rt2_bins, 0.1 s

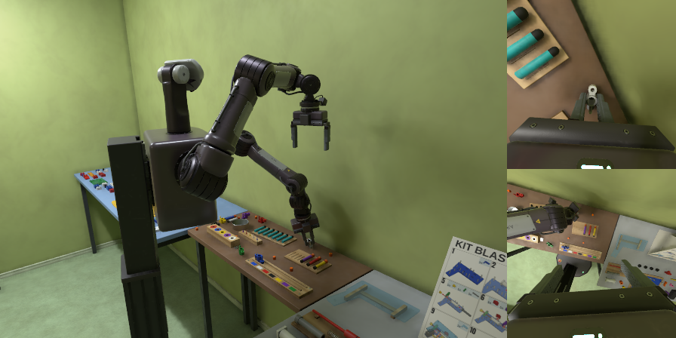R 504 0 487, 0 0 -100, 57 -82 0, 110. L 586 171 25, 25 7 -97, 93 -28 22, 19. Base. Camera -94 -1100 741, 32 91 -26, 94 -34 -5

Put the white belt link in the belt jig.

0 128 128 128 128 128 128 0 128 128 131 128 128 128 229 128 128 128
